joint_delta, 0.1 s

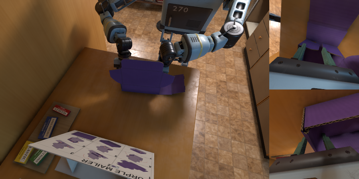R joints 71 57 -64 106 47 -63 42, 545 -306 802, 46 7 -88, -14 99 1, 52. L joints 103 -5 -93 62 90 -85 -16, 488 -84 839, -16 -3 -99, 98 12 -16, 55. Torso joints 424. Base. Camera 1112 -96 1544, -55 -13 -82, -25 97 1

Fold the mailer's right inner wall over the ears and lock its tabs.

R493496497486492510495499 L495498493496492506499501 B500500500
